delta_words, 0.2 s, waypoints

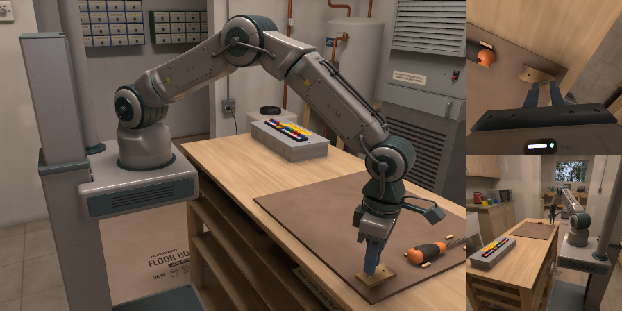R 275 470 588, 0 100 0, -56 0 -83, 22. Base. Camera 521, 0 38 93, 100 0 0

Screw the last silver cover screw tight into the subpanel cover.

R down 6 tipaway 0 B500500500
